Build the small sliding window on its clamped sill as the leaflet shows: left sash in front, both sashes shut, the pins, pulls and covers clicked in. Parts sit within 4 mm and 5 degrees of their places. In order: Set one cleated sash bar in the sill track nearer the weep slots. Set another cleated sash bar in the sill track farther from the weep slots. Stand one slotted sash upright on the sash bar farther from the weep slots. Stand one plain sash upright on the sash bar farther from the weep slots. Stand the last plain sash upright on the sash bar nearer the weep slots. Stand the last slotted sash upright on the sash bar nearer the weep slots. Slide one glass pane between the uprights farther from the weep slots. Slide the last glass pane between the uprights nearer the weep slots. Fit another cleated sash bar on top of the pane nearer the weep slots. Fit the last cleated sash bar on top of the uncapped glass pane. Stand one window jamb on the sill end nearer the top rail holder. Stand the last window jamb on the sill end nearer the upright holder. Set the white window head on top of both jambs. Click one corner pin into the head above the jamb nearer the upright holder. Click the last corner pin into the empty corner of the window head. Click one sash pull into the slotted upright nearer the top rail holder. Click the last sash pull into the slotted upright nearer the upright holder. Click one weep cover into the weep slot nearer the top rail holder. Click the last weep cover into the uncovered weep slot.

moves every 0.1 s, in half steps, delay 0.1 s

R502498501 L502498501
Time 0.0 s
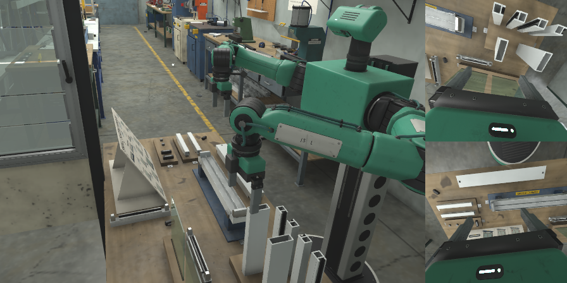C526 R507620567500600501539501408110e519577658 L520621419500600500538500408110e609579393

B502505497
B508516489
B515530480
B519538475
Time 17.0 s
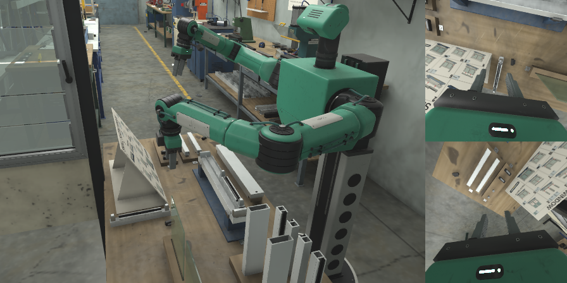C526 R458599626477597493463484409039e528582693 L465639493494598518534519408046e541587423

R502518499501506498500 L493512496
R505542495499514496500 L482530491
R508570494500524494500 L467552485
R508590492500530492500 L455566482
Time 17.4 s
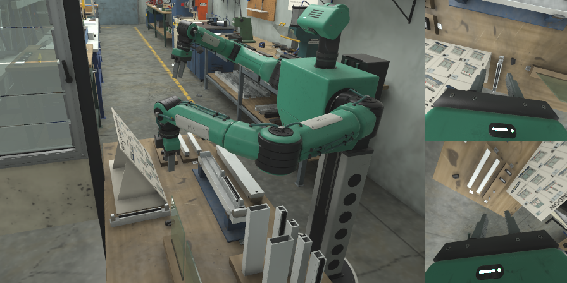C526 R458604626478597494458485410039e528583694 L463642492494598518534519408046e540589424

R509602490499534489500 L447576480499500502500
R509604490499534489500 L447578480e474540537
R511604490499534489500 L447578480e478538538
R511604490498534491500 L447576480e476538543
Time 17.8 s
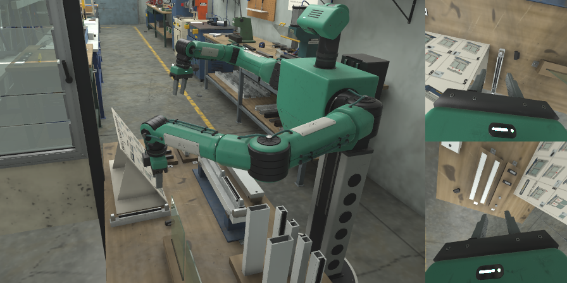C526 R459625624484599498438488423039e529587694 L453657488494598518534519408046e536597429

R511604490498534491500 L449574481499498502500
R509604490498534491500 L455566482
R509604488499536489500e475512483 L467550485
R509602488501534490500e472512482 L478532490
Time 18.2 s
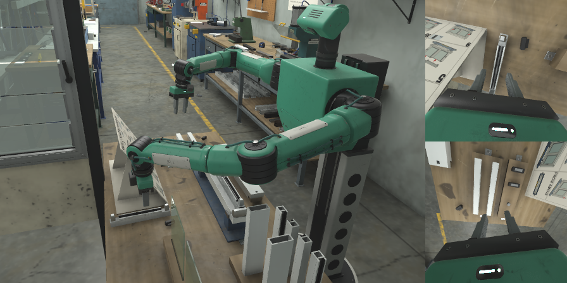C526 R461647623491600500420492441039e527590693 L442673484494598518534519408046e531605439

R509596490500532492500e472512482 L489514495501500504500
R509588490498530491500
R508568492500524494500
R508546494499516496500
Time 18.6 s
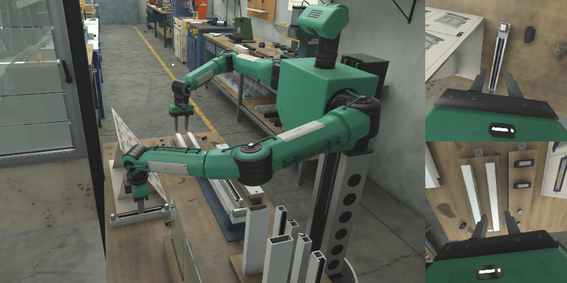C526 R462669621498600501407499462039e522593690 L438678483492598518534520408046e530608442

R505520497
R502504499
hold
hold
L504510501501500498500
